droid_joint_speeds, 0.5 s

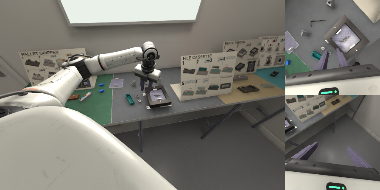R joints 47 130 -12 142 -58 62 36, 326 -328 324, 56 4 -83, 0 -100 -5, 128. L joints 74 49 -69 97 -109 100 54, 512 299 105, 12 12 -99, 19 -98 -9, 35. Torso joints 402. Base. Head 36 45. Camera 135 48 513, 57 42 -71, 59 -80 0

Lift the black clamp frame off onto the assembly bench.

[0.00, 0.00, 0.00, 0.00, 0.00, 0.00, 0.00, 0.00, 0.19, -0.77, -0.51, -0.32, -0.85, 0.06, 1.53, 0.73, 0.000, 0.000, 0.000, 0.000, 0.00, 0.00]
